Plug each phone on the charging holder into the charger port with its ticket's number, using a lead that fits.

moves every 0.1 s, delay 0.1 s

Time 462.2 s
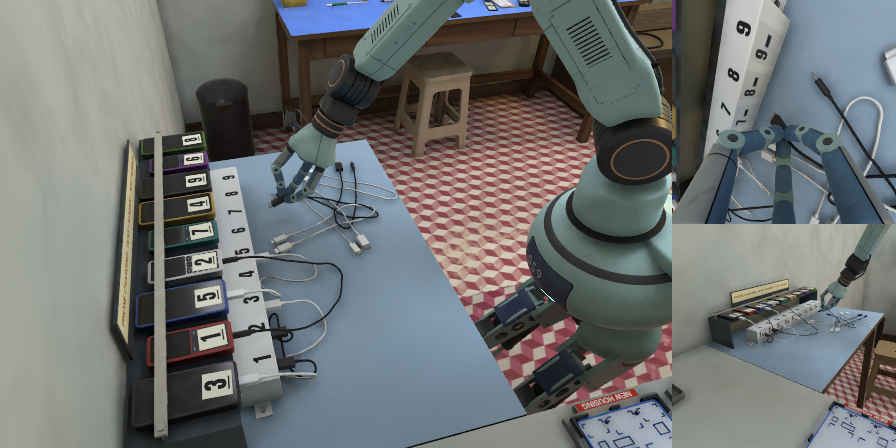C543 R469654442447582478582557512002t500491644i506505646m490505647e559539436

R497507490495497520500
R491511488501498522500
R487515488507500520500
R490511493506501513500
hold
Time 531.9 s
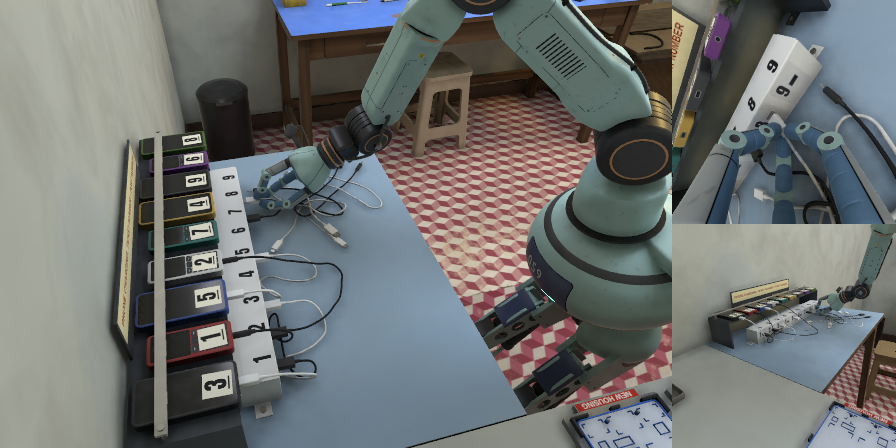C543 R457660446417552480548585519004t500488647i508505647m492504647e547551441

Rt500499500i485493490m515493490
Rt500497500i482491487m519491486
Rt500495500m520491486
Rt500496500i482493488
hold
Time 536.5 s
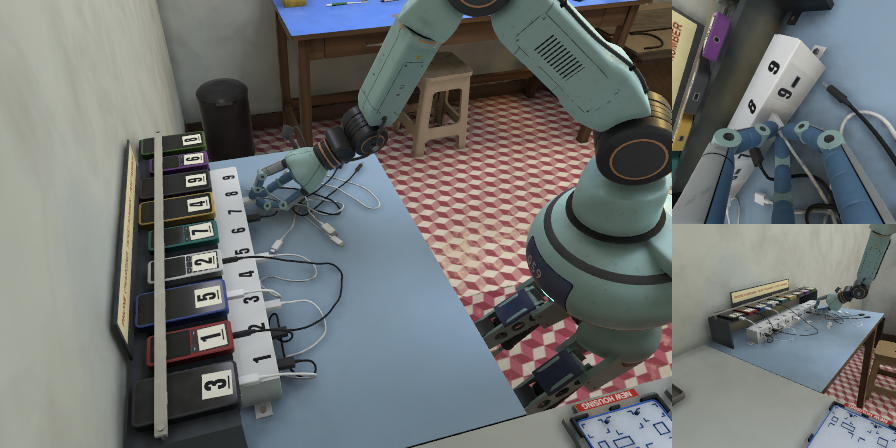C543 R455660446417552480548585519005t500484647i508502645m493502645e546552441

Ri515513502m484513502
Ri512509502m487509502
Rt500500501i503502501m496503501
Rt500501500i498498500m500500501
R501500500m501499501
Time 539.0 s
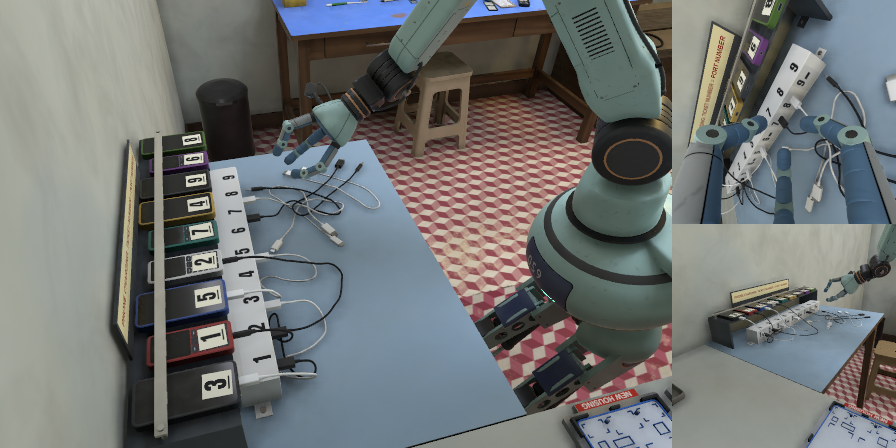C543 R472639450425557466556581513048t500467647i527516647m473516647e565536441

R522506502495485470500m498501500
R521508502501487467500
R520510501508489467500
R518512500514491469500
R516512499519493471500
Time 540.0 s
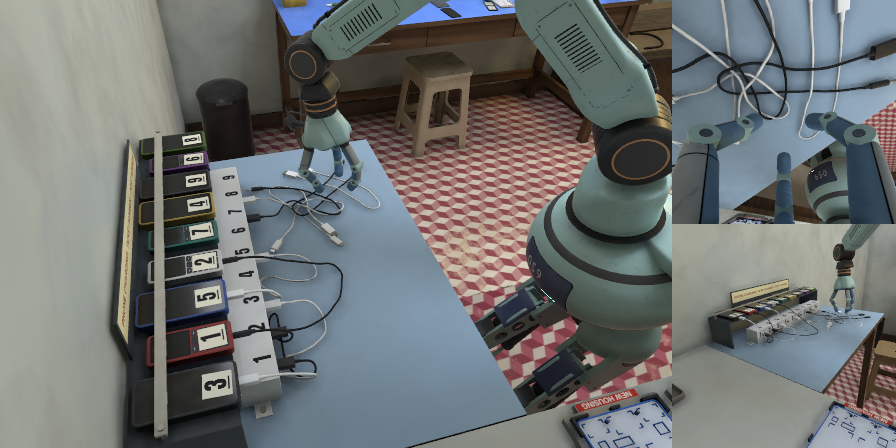C543 R495653451521598497589482541056t500464647i531518647m469518647e554544436

R505513498513497492500
R502504499505499497500
hold
hold
R500506500
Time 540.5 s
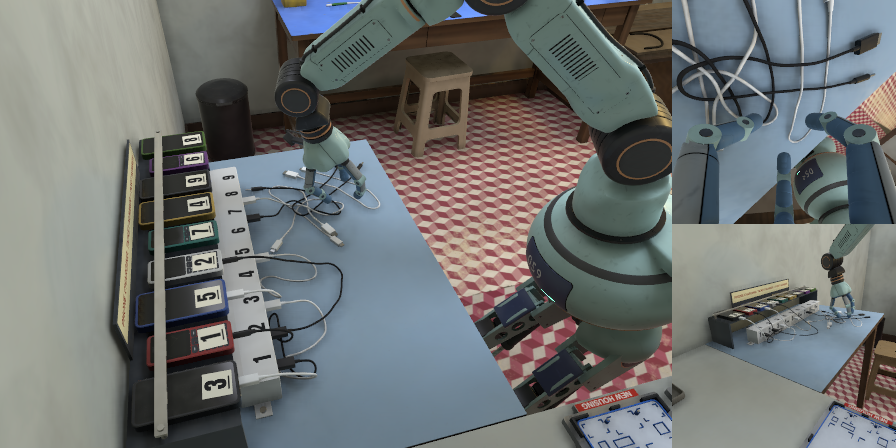C543 R497657451530594514586467539056t500464647i531518647m469518647e549548431

R500512500500499501500
R500512500
R499508500
R500505500
R501503500
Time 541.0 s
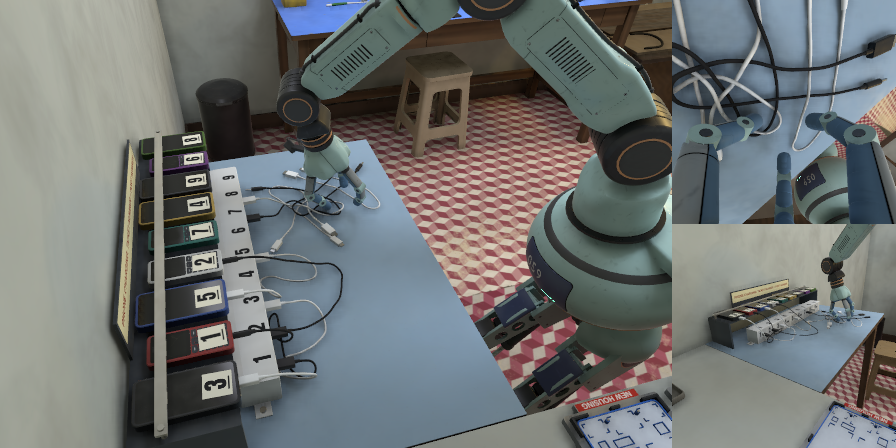C543 R497662451529595514586468540056t500464647i531518647m469518647e547550431

R505501499
R510501497
R512501496
R512500497
R512500497t500499500
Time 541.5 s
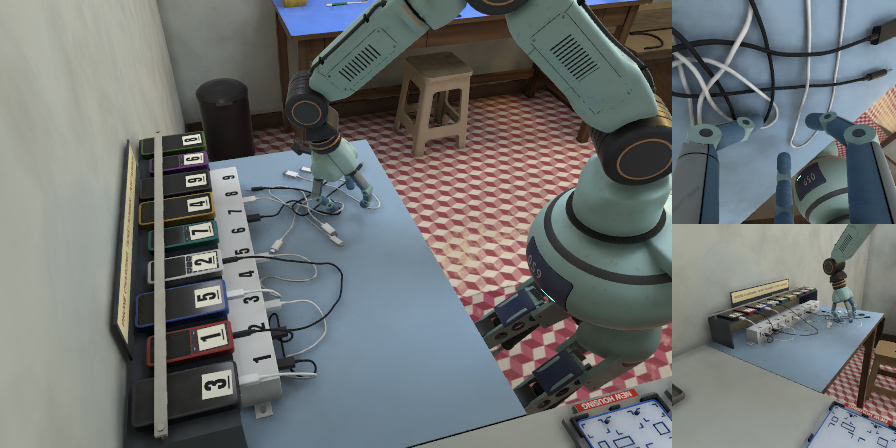C543 R501662450529595514586468540056t500465646i531518647m469518647e549548431

R512500497
R512501495
R513501494
R514501493
R514501493
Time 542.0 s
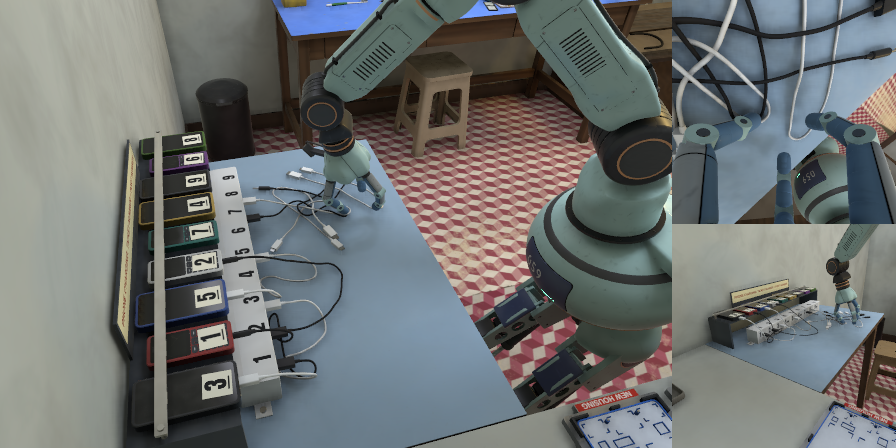C543 R507662448528595514586469540058t500461647i531518647m469518647e552544430

R514501494t500503500
R514502494t500505500
R510501496t500508500
R505499499t500510500
R501495501t500512499
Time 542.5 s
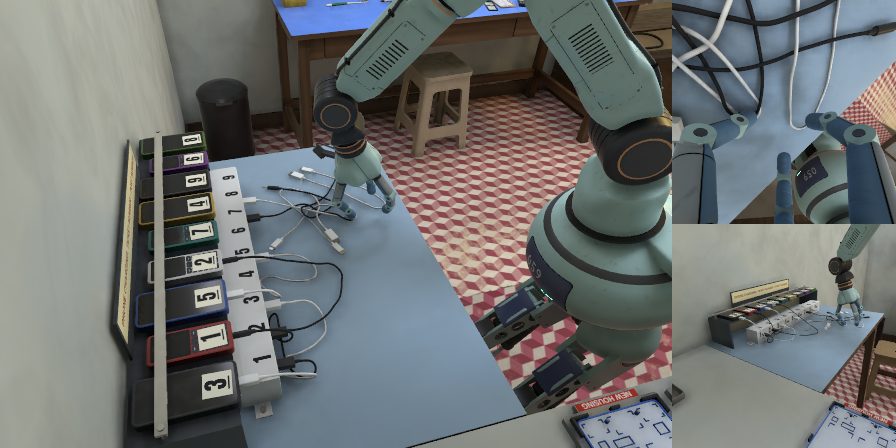C543 R511661446527595514587469539061t500457648i531518647m469518647e556541428

R500490501t500512498
R500481501t500510498
R499475501t500501499
R499483500t500496500
R500494500t500495501
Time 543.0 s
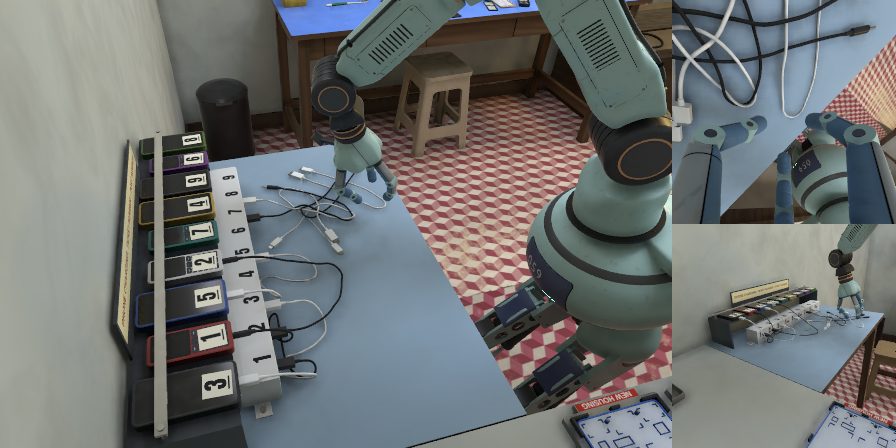C543 R511653446528595514586468540053t500469646i531518647m469518647e559539428

hold
hold
Rt500499500
R498499499499499500500
R487494494498495503500
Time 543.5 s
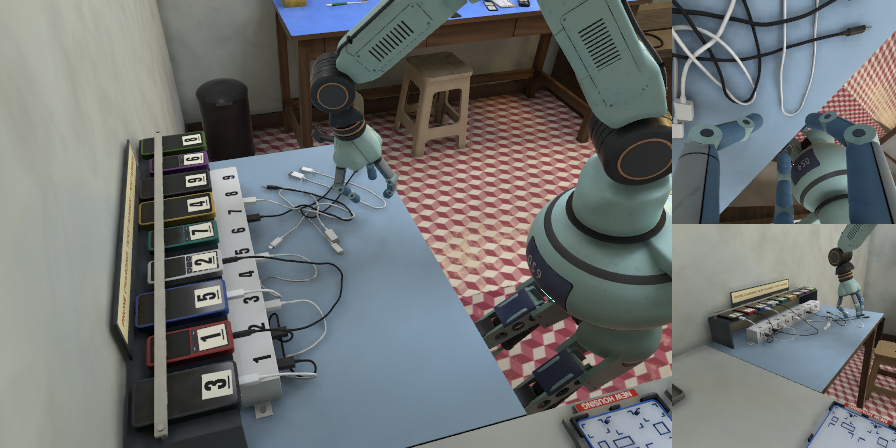C543 R511652446529595514586468540056t500464647i531518647m469518647e560538428

R474488489497489506500
R462488482495483507500
R453491478494479508500
R450498477495478508500
R449504477495478507500
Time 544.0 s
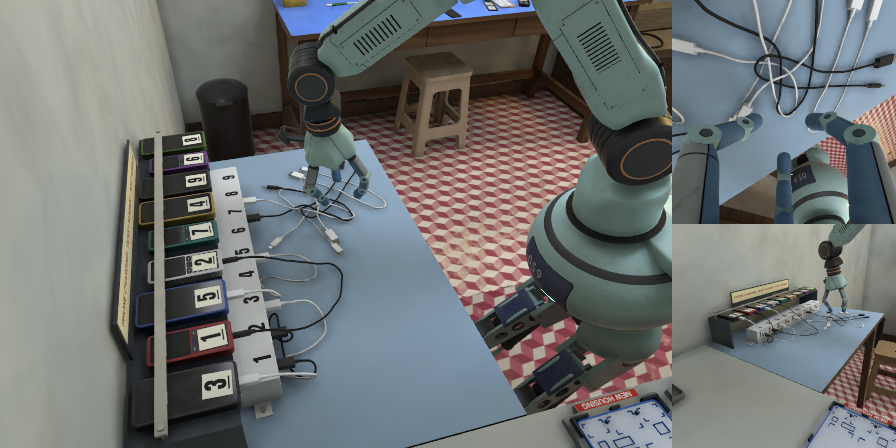C543 R493647437515598512574481565056t500464647i531518647m469518647e558540426

R451512478495479505500
R452519479495481505500
R462526483497485503500
R473528488498489501500
R485520493498493501500
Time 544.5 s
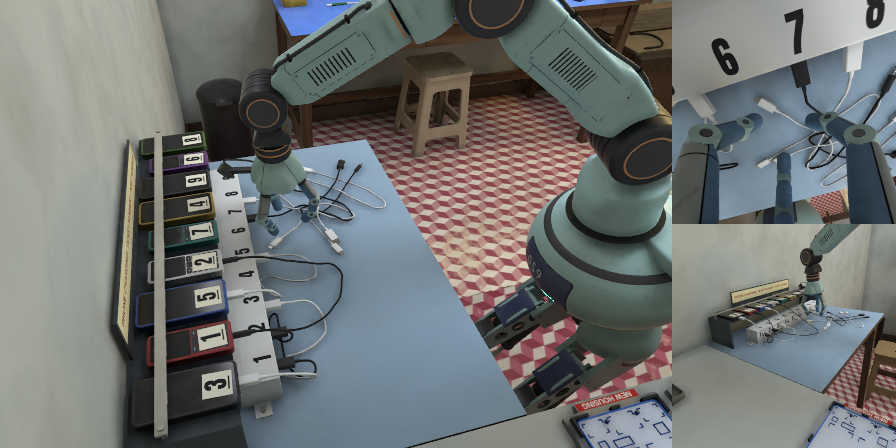C543 R469657426505600508549490587056t500464647i531518647m469518647e545553422

hold
hold
hold
Rt500502500i495495500m506496500
Ri497496502m504497502
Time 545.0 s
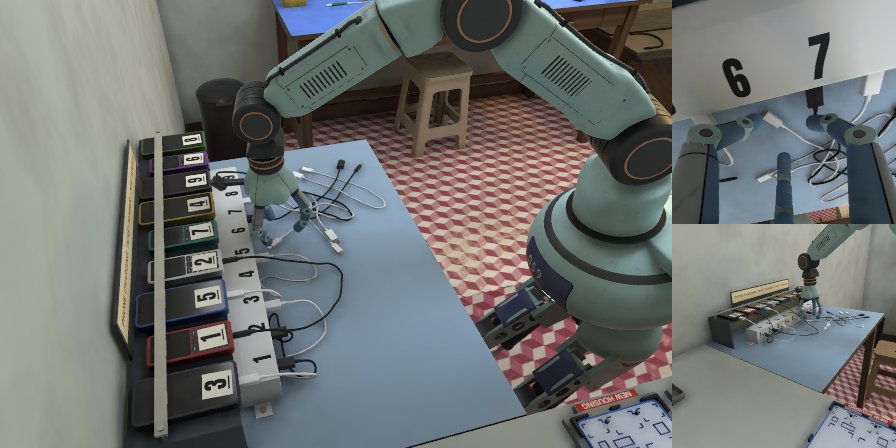C543 R467660425504600507545492589056t500464647i530520646m469518647e541557422

Ri497496502m504497502
R500501500i496496501m505498501
Ri495495501m506497501
Ri494495500m507497500
Ri494495500m507496499
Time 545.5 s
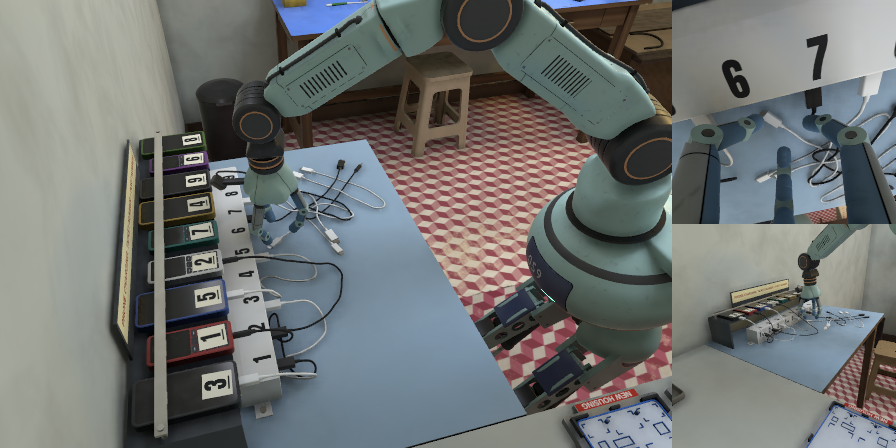C543 R467660425504600507545492589045t500466647i526516649m477513649e541557422

Ri493495499m508495498
Ri492495498m507496498
Ri492495498
hold
hold
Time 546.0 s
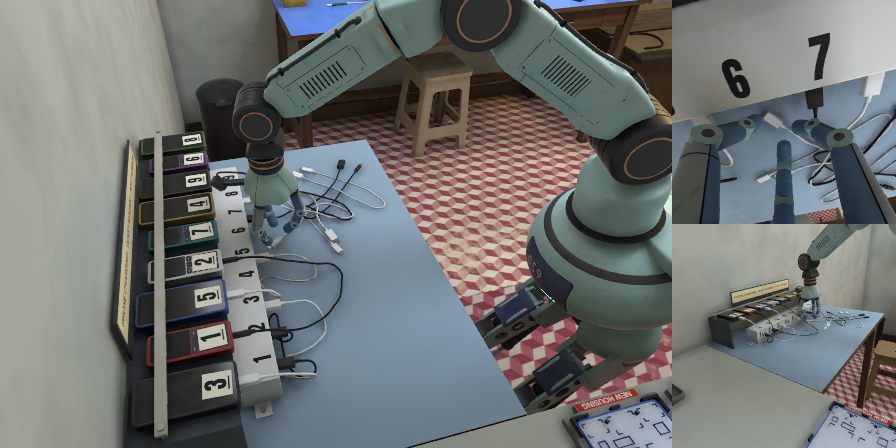C543 R467660425504600507545492589030t500466647i515509647m486508647e541557422

R500505500498502501500
R500509500496504502500
R500509500
R500507500499501501500
R501506500
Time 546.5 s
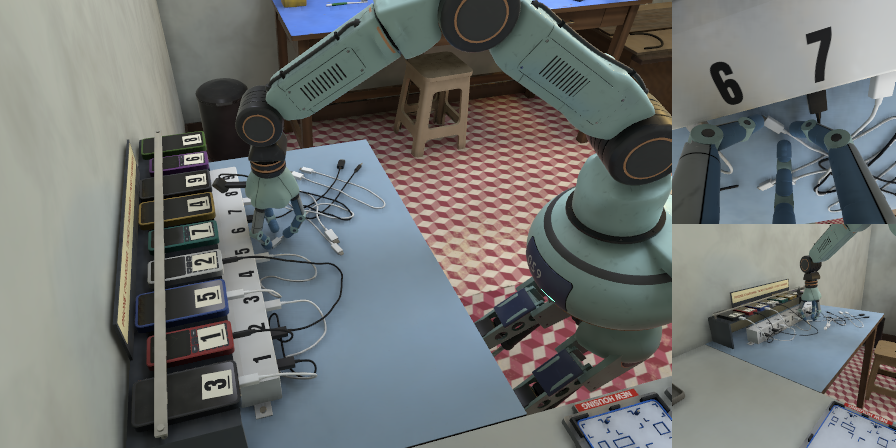C543 R466663425502600503548496587028t500466647i513508647m486508647e541558423

R500505500
hold
Rt500501500
Rt500502499
hold
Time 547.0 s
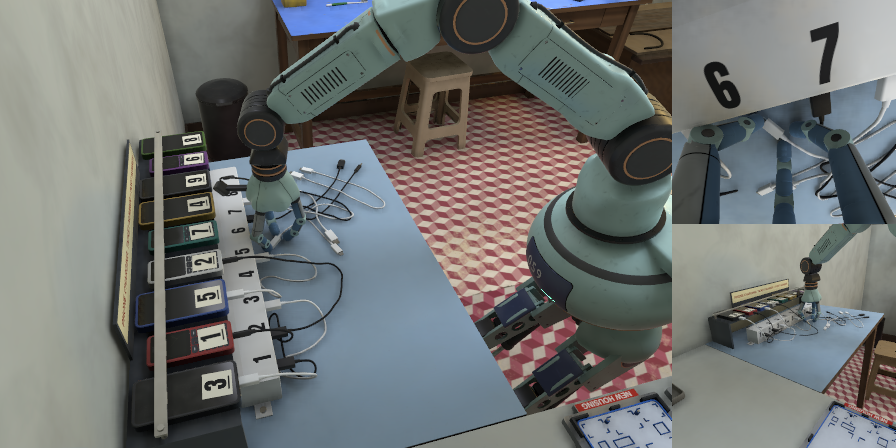C543 R467665424502600503549497587028t500466647i513508647m486508647e541558423

Rt500502499i497498500m503498500
Rt500501500i495497500m505497500
Ri495497500m505497500
Rt500499501i494497499m506496499
Ri493496498m507496498
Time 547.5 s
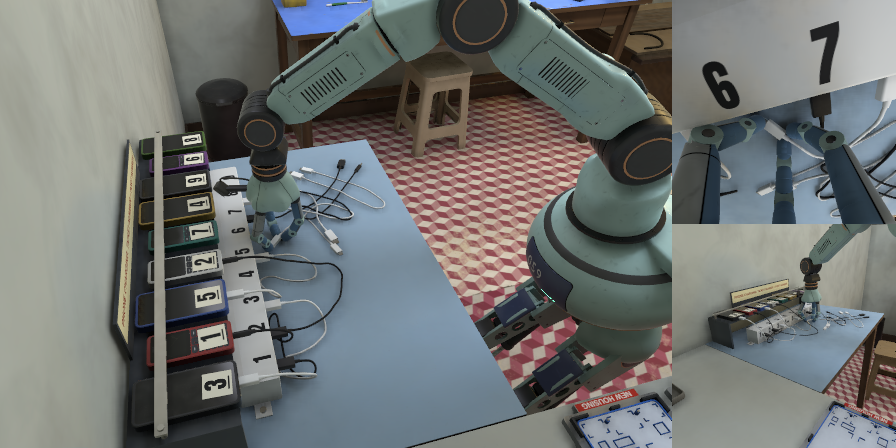C543 R467665425502600503548496587021t500467646i510506647m490506647e540558423

Rt500498502i492495497m508496497
Ri491494495m509495495
Rt500499501i490495494m511495494
Rt500500499i489496494m511496494
Rt500501498m512498494
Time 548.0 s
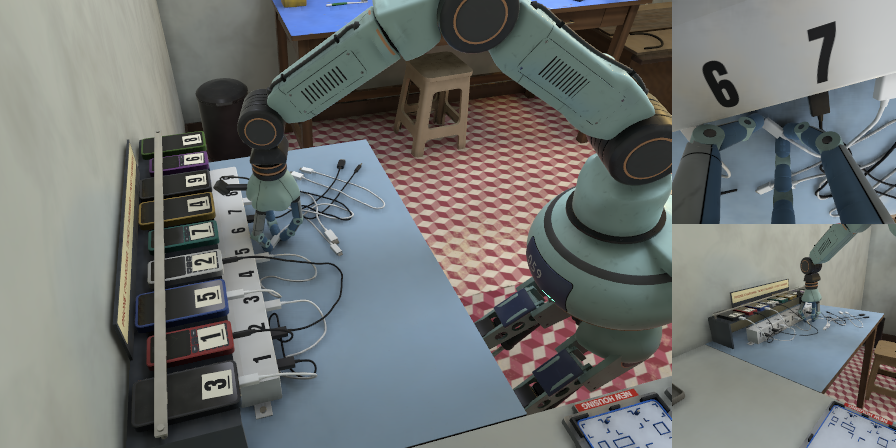C543 R467664425502600503548497587019t500465648i508503647m492503647e541558423

hold
Rt500501500i497500499m503500499
Rt500502500i495500497m505500497
Rt500504500i493501496m507500496
Rt500505500i491501496m510500495
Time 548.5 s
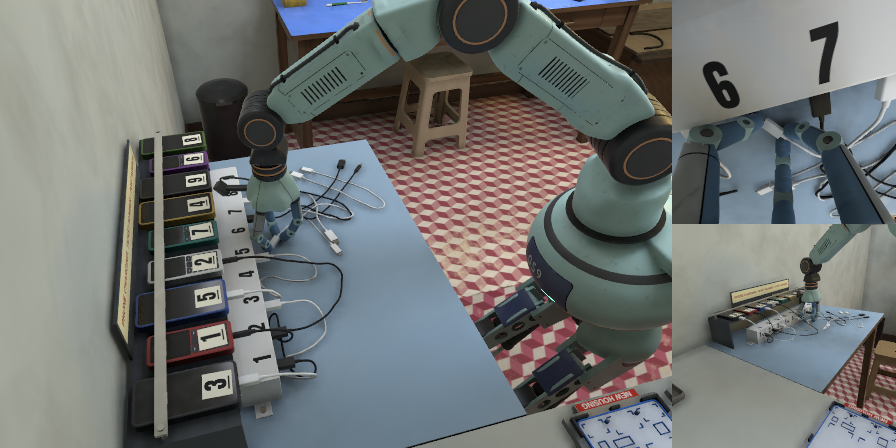C543 R467665425502600503548497587019t500465647i508504647m492503646e541558423

R501500501499500501500t500505500i500501500m500501500
R501497502495500503500t500505499i493496497m506497497
R502495503490500506500t500512496i484491491m515491491
R502494504486500508500t500518493i477487484m523487484
R502493504484500509500i477489484
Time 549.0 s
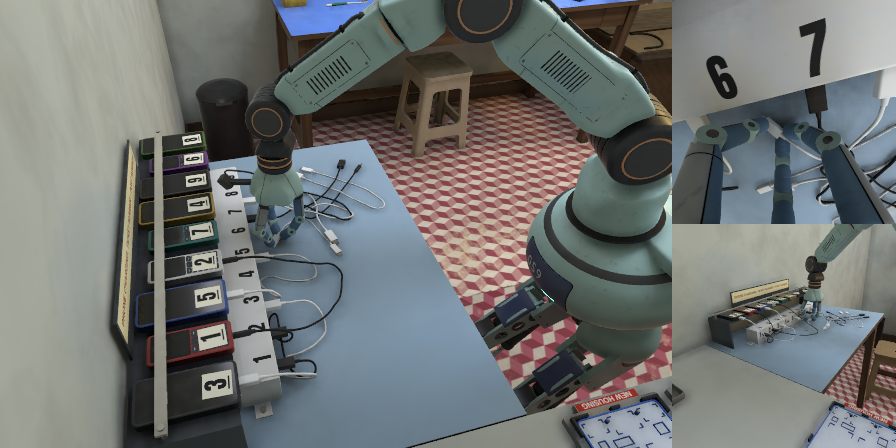C543 R467663425496600492548509587012t500473645i507502646m492502646e542556425

R502494504484500509500i478490485
R502496504484500509500
R502497504484500509500
R502498503484500509500
R502499503483500509500
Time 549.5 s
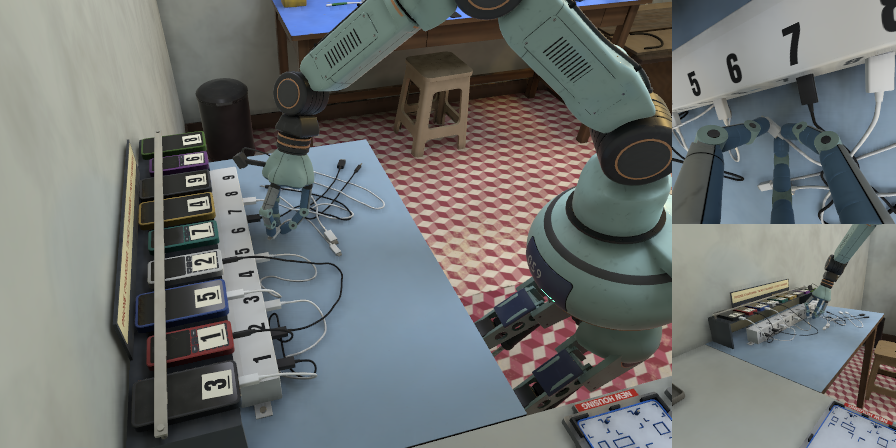C543 R468661426480591463544542580011t500473645i507500645m493500645e547551433

R501500503484500509500
R501500503486501508500
R500499502490501507500
R500500501495500504500
hold
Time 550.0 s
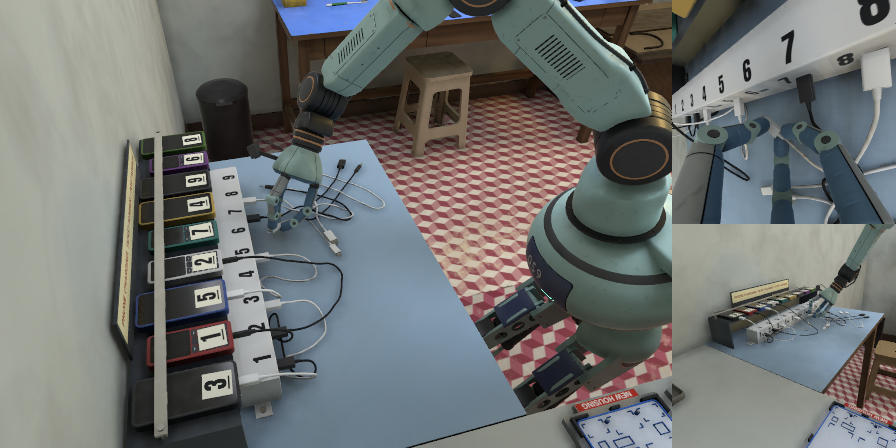C543 R468660427468576443537565566011t500473645i507500645m493500645e546552441

hold
hold
Rt500506502i486494492m515494492
hold
hold
Ri485496491m515496491
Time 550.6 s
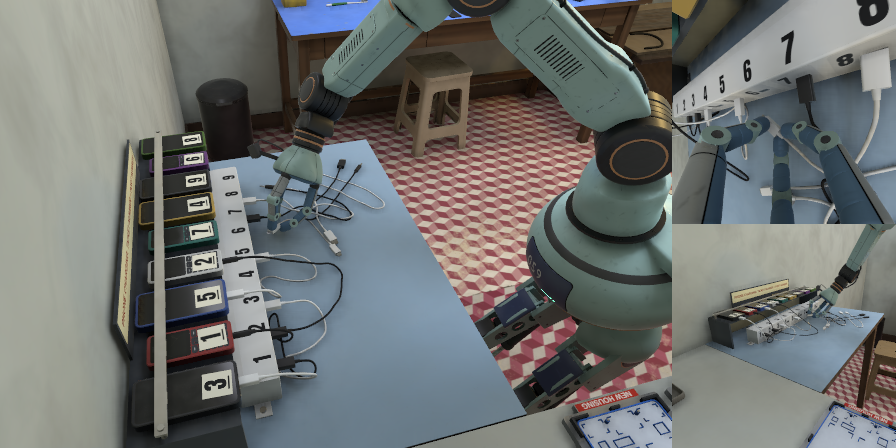C543 R468660427468576443536565566011t500474648i507499646m493499645e546552441

Rt500504500i484496491
Rt500505500
Rt500505500
hold
hold
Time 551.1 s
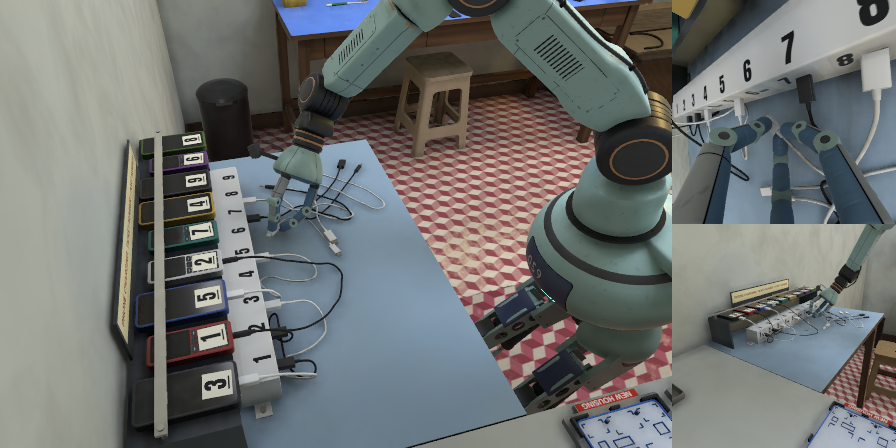C543 R468660427468576443536565566010t500475650i507499646m493499645e546552441

hold
Rt500510499
hold
hold
Rt500507498i487495492m512497493
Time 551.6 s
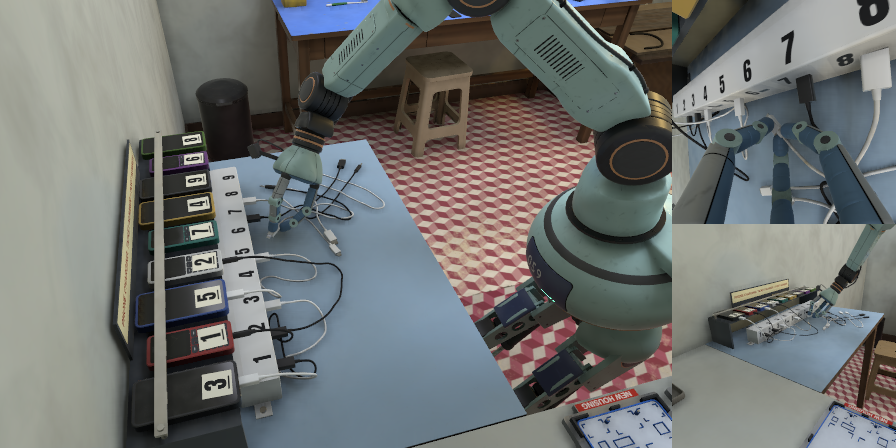C543 R468660427468576443536565566008t500478651i507500646m493499646e546552441

Rt500506498
hold
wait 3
Rt500517493
Rt500519492
Rt500519491
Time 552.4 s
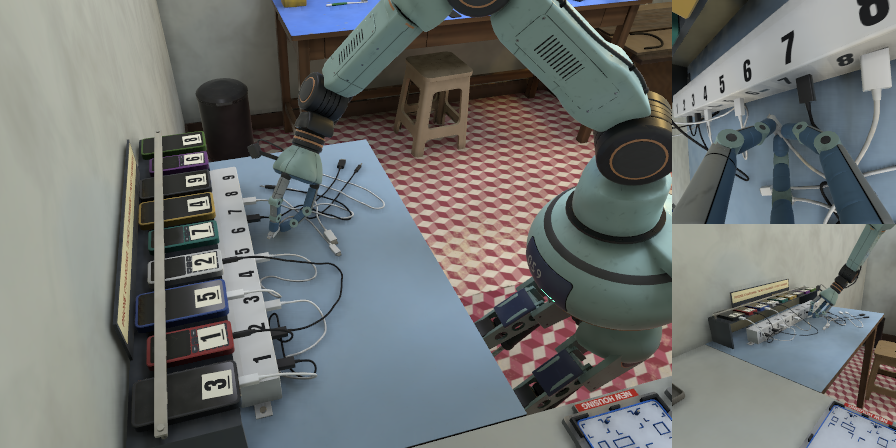C543 R468660427468576443536565566005t500483649i507501646m493500646e546552441

Rt500519490
Rt500518490i491493494m509495495
hold
hold
hold
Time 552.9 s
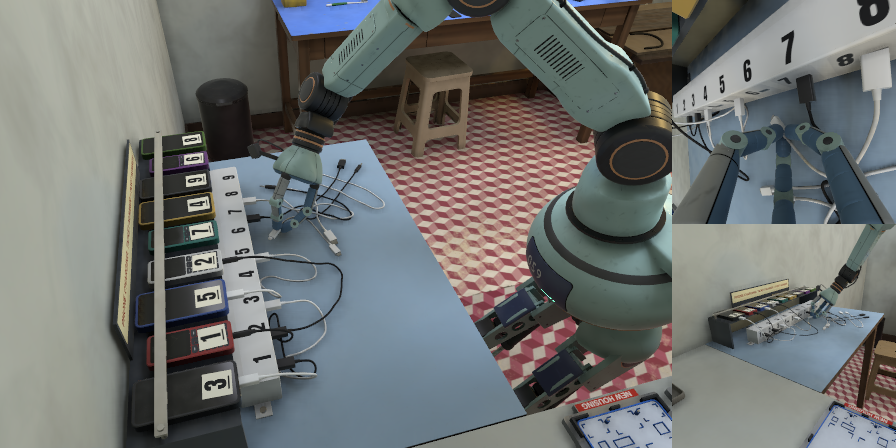C543 R468660427468576443536565566002t500491646i507505647m492504647e546552441

hold
Rt500503498i492494495m508496495
Rt500509495i484490489m516491489
Rt500515491i477486483m522488483
Rm522488484
hold
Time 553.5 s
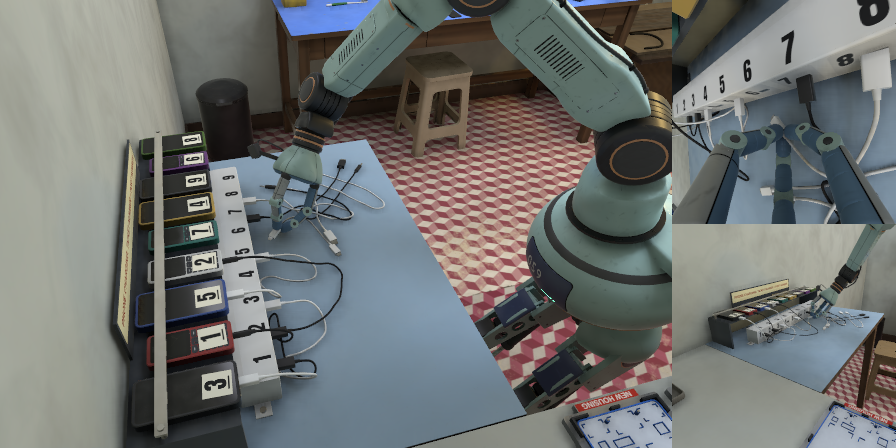C543 R468660427468576443536565566001t500491645i507505647m493503646e546552441

Ri478487484
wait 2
R497485506500503502500
R494470513500507505500
R490461522500512506500
R486461530499516507500
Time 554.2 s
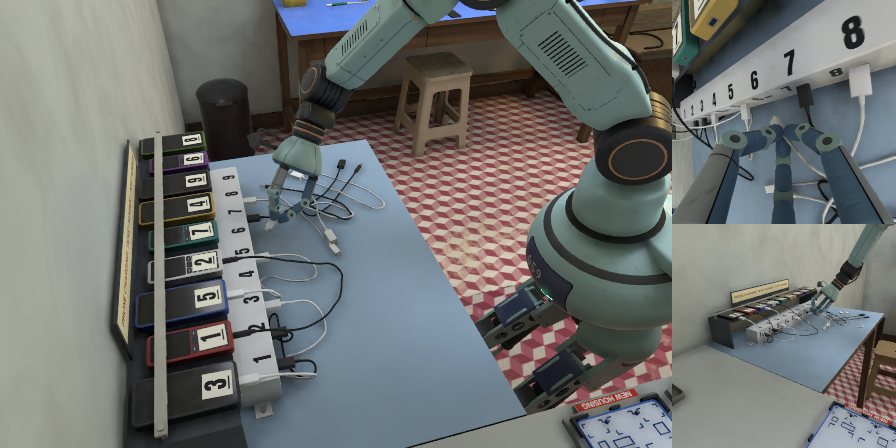C543 R466654429463574444537567564001t500491645i507504647m492503646e549549441

R482466538498519507500
R480474543497521506500
R478482546496522506500
R475489547496522506500
R472497547495522505500
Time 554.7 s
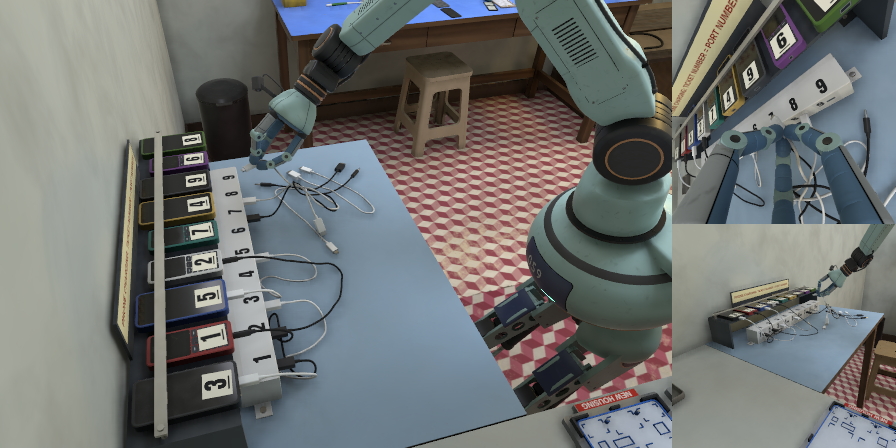C543 R455637450437566459549574546001t500491645i507505647m492503646e556543444

R471503544495520504500
R472509536495516503500
R475512527496512503500
R485509515499507502500
R495503505500503501500
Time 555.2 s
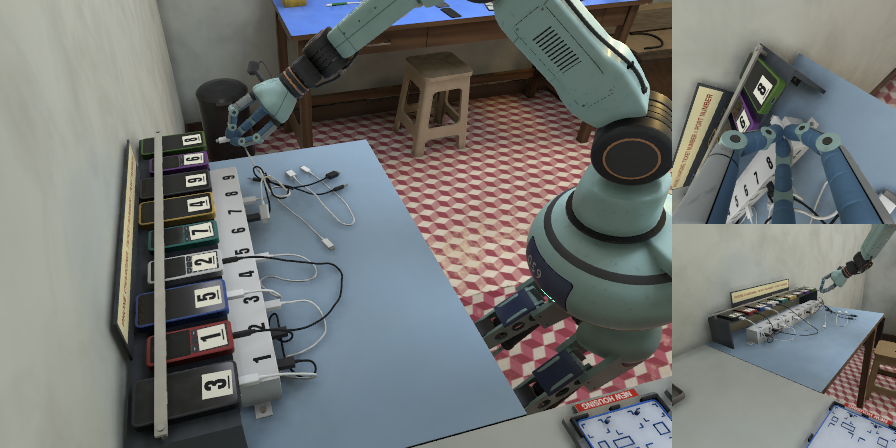C543 R440639471423559476555581521001t500491645i507505647m492503646e550552451

hold
hold
Rt500505498i486491490m515492490
Rt500498502i499499499m501500499
R500500500t500499502
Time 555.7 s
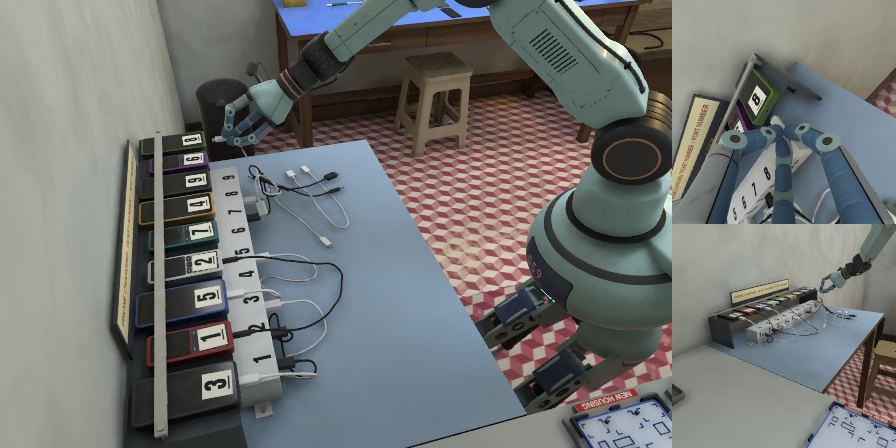C543 R438640472422558478555581520001t500491645i507505647m492503647e549553452

Rt500501502m502500499
hold
Rt500503500
Rt500503498
hold
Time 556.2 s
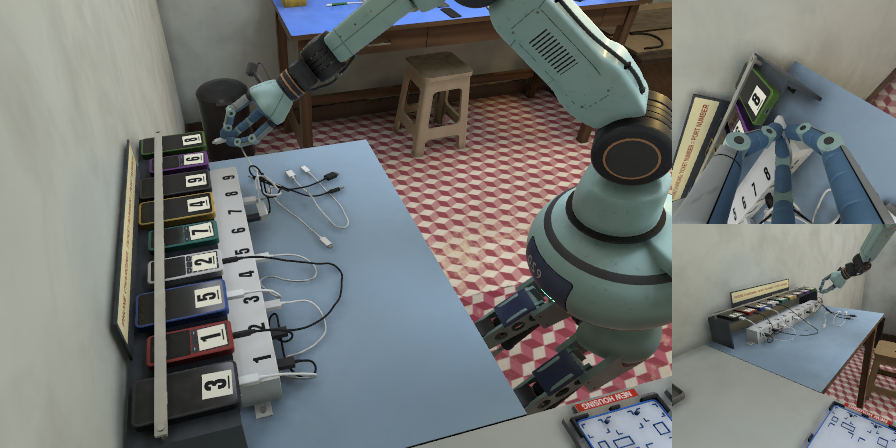C543 R438640472422558478555581520004t500490648i508506647m490504647e549553452

hold
hold
Rt500494499i494495495m508497495
Ri493494495m511496494
Rt500494499m510497495
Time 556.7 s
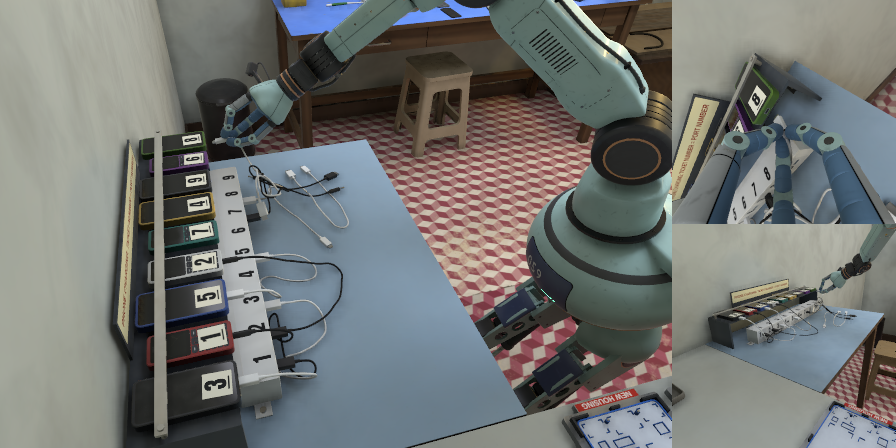C543 R438640472422558478555581520004t500489647i507505647m491504647e549553452

Rt500493499
Rt500493500i492498497m509500497
Rt500498501
Rt500502501m509501496
hold
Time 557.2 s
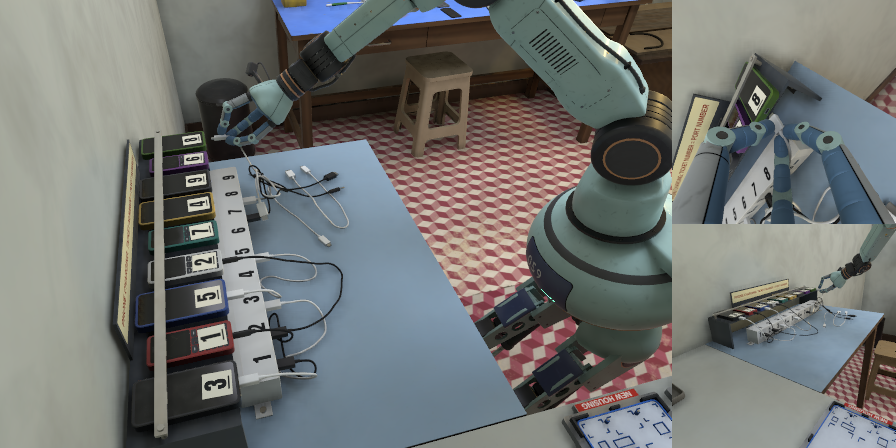C543 R438640472422558478555581520009t500479646i508503646m492501646e549553452

hold
hold
R499501500504498501500t500501501
R498501499508496502500
R498501499509495502500
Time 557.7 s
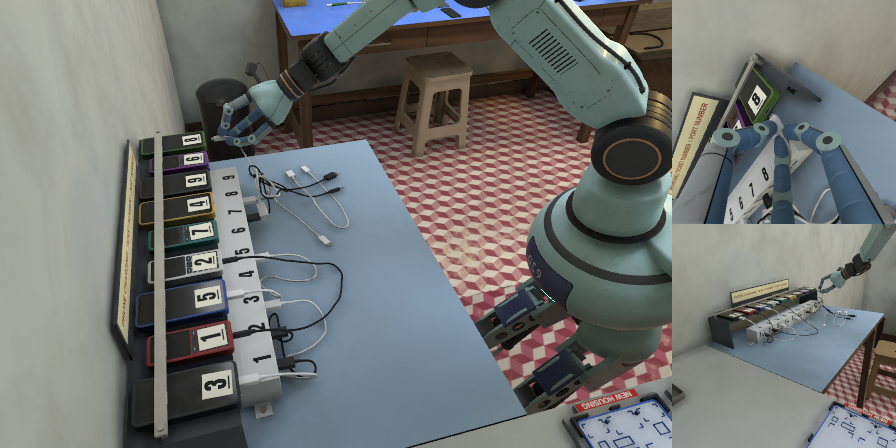C543 R438640472421558478553581524007t500483647i507503646m491502646e549553451

R499501499508495502500
R499501499505497502500
hold
hold
hold
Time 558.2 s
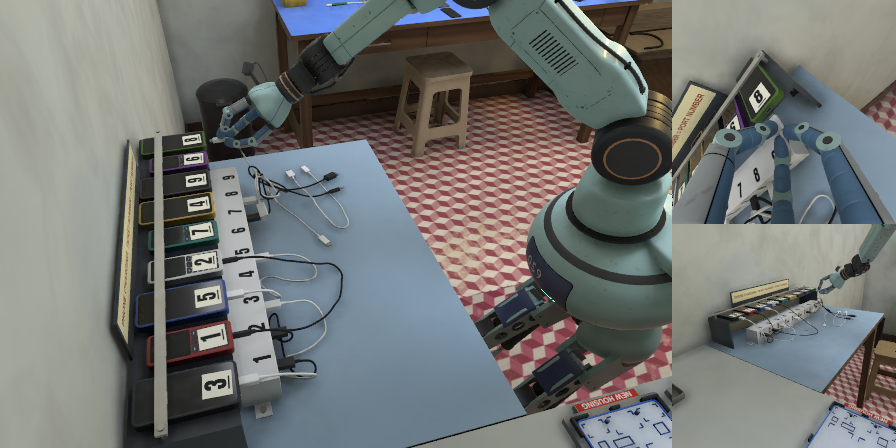C543 R438640472421557480549580535006t500483648i507503646m491502646e548553451

R497500499
R495500498
R496500499
R498500500
hold
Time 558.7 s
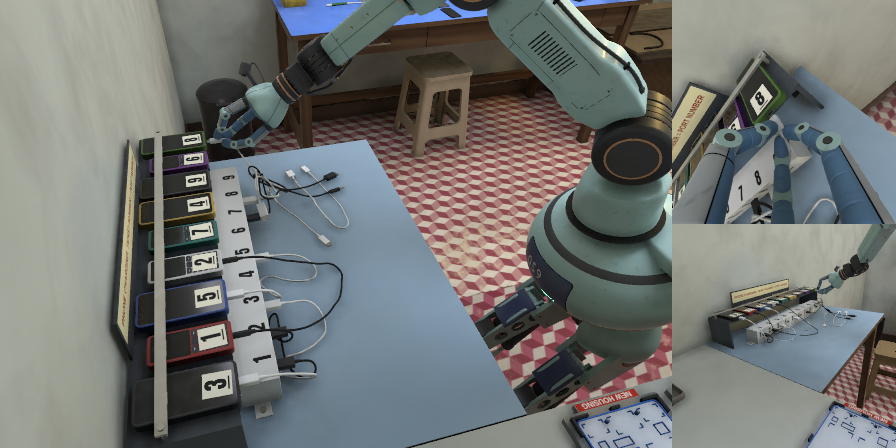C543 R436640471421558480549580534007t500483648i507503646m491502646e548553451

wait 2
R499499501
R498498501
R498499501
R498500500
R498500500
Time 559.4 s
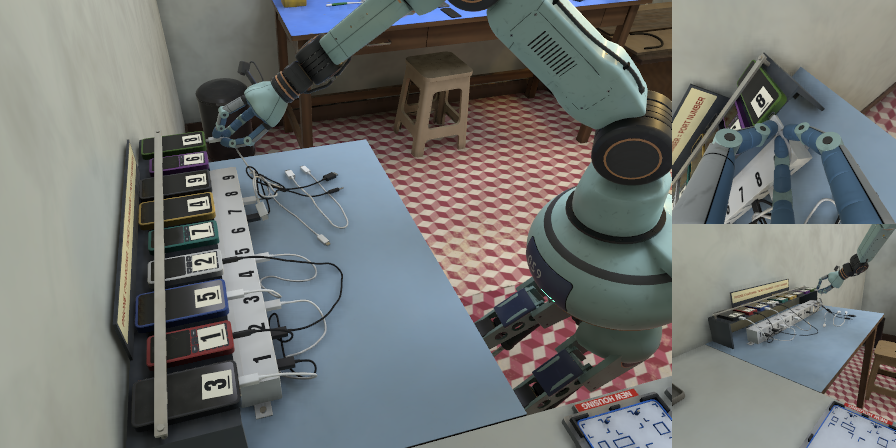C543 R436640472421558480549580534007t500483648i507503646m491502646e548554451

R497500499
hold
hold
hold
hold
hold
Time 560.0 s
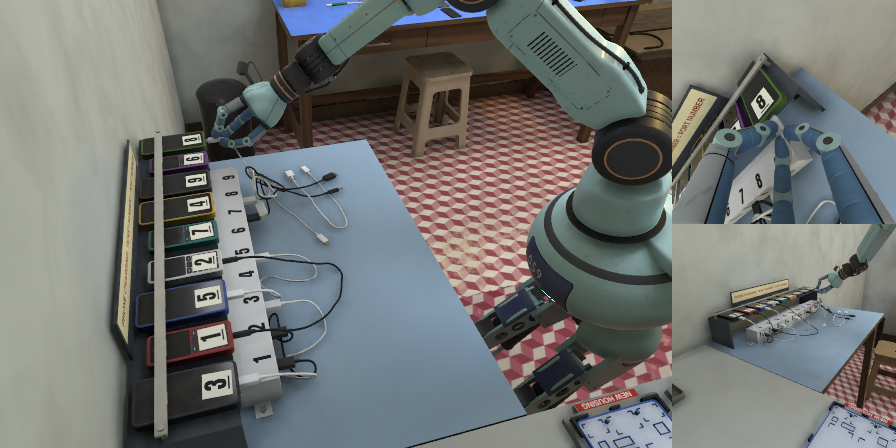C543 R435640471421558480549580534007t500483648i507504646m491503646e547554451

R497500499
R496499499
R495499498
R495499498
hold
hold
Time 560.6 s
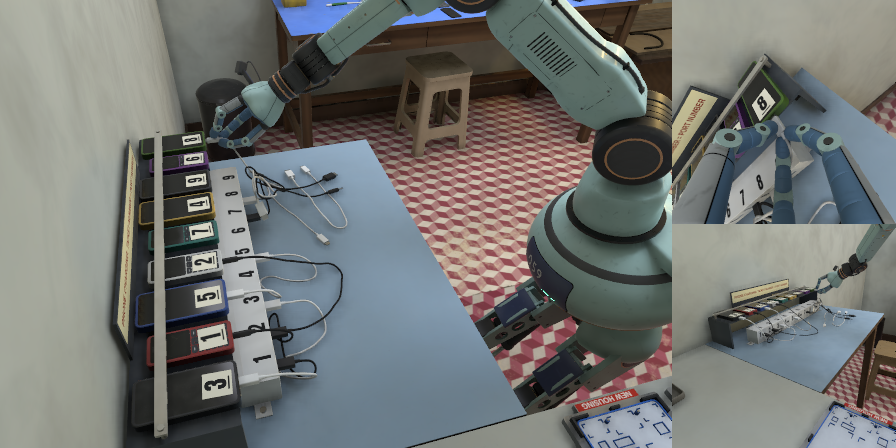C543 R434639471421558480549580534008t500483648i506505646m491504646e547554451

hold
R494499498
R493499497
R492499497
R493499497
R493500497
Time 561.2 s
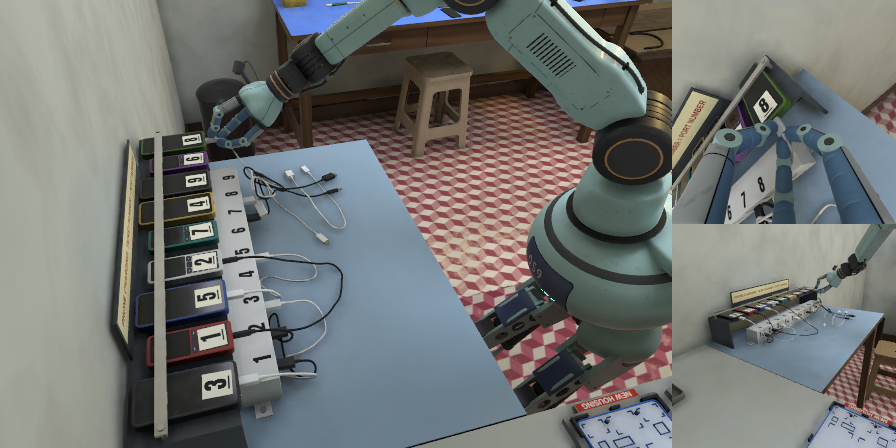C543 R433639471421558480550580534009t500483648i506507646m491506647e547555450

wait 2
R495501498
R497501499
R498501500
R500501500
R501501500
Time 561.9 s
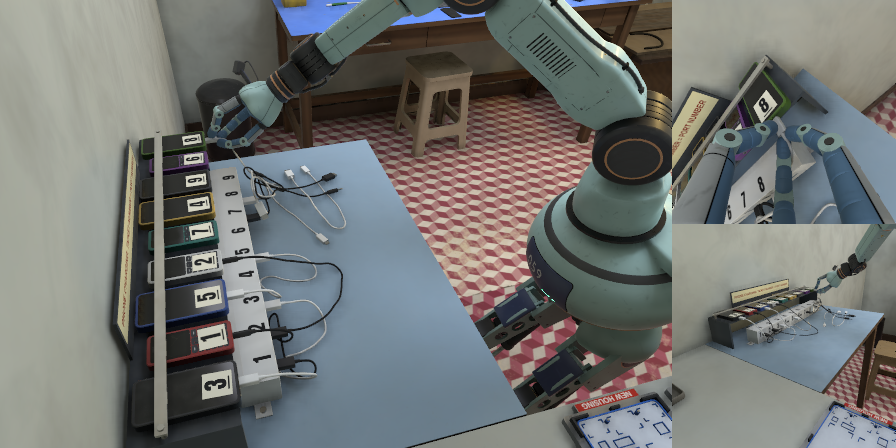C543 R433639471421558480549580534008t500483648i506506646m491505646e547555450

R501501501i492496496
R501500501
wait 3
Rt500499499i509505501m493506501
Rt500496499i514508500m489509500
Ri516508500m487510500
